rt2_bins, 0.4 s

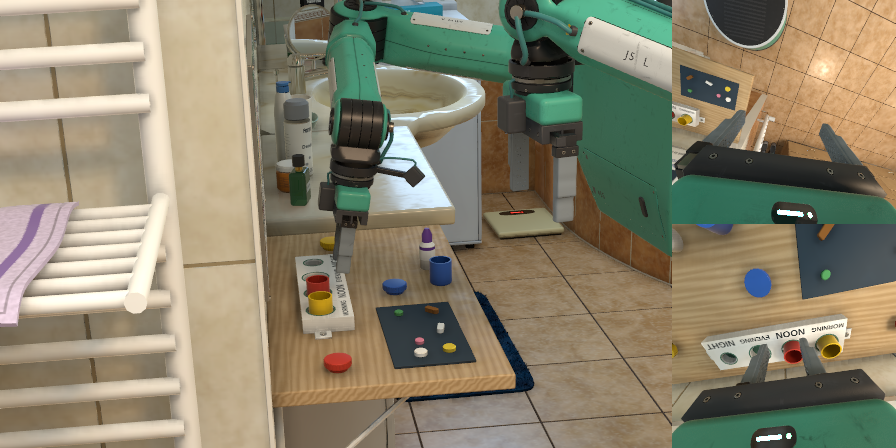R 554 -78 70, 16 -2 -99, 15 99 0, 45. L 419 342 280, 0 0 -100, 0 100 0, 110. Camera 893 1429 661, -20 -92 -33, -97 23 -5

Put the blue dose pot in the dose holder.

0 55 118 130 128 127 126 147 128 128 128 128 128 128 0
